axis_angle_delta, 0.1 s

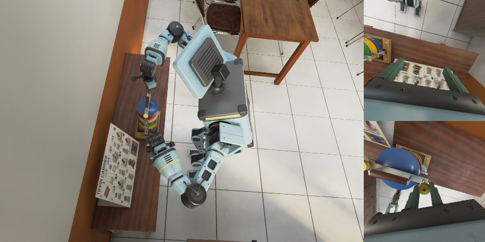R 468 -91 311, 0 -1 -100, 51 -86 1, 25. L 390 310 269, 0 -1 -100, 0 100 -1, 100. Base. Camera 354 791 1586, -7 -47 -88, -99 -4 10

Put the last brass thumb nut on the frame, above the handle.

right position: 0.0 0.1 -1.3; gripper: 1.8
left position: 0.0 0.0 0.0
base: 0.0 0.0 0.0
